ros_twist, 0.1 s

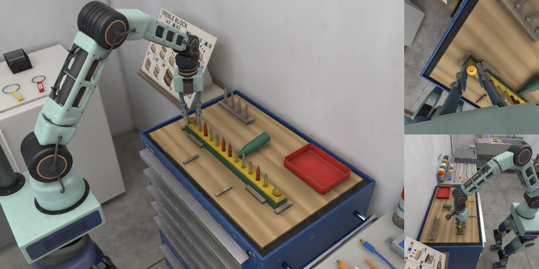R 539 102 77, 0 0 -100, 80 -60 0, 26. Base. Camera -55 -866 905, 43 65 -63, 81 -58 -6

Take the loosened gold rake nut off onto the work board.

twist: {linear: {x: 0.000, y: 0.000, z: 0.000}, angular: {x: -0.03, y: 0.02, z: 2.27}}
gripper: {position: 0.000}
cmd_vel: {linear: {x: 0.000, y: 0.000}, angular: {z: 0.00}}
